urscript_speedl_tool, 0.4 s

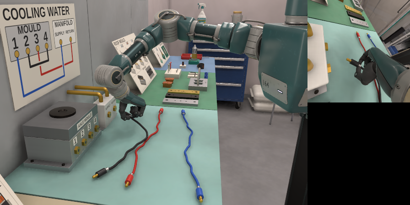R -83 420 957, -7 99 8, 79 1 62, 0, tips 17 36 106, 19 55 107, 6 45 63, -10 43 56, -22 42 51. Base. Camera 456, 0 34 94, 100 0 0

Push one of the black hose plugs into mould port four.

speedl(in_tool([-0.086, -0.124, -0.004, 0.10, -0.04, -0.99]), a=5)
rq_move(254)
set_thumb([0.000, 0.000, 0.000])
set_index([0.000, 0.000, 0.000])
set_middle([0.000, 0.000, 0.000])
set_ring([0.000, 0.000, 0.000])
set_little([0.000, 0.000, 0.000])
set_base([0.000, 0.000, 0.000])
